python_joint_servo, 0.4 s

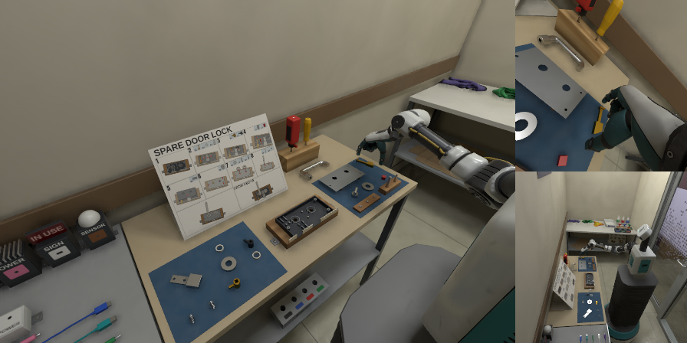R joints 22 48 77 57 -66 -20, 513 -529 859, 0 0 -100, 99 15 0, 57, tips 15 -2 125, 15 96 125, 6 44 74, -10 40 66, -21 39 60. Torso joints 338. Base. Camera 77 325 1452, 66 -44 -61, -58 -82 -3
arm.servo_j([0.391, 0.831, 1.345, 0.989, -1.149, -0.343])
arm.gripper.move(0.057)
arm.move_thumb(0.015, -0.002, 0.125)
arm.move_index(0.015, 0.096, 0.125)
arm.move_middle(0.006, 0.044, 0.074)
arm.move_ring(-0.010, 0.040, 0.066)
arm.move_little(-0.021, 0.039, 0.060)
torso.move(0.338)
base.move(0.000, 0.000, 0.000)

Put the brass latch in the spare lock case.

arm.servo_j([0.575, 0.768, 1.122, 0.958, -1.187, -0.513])
arm.move_index(0.015, 0.096, 0.126)
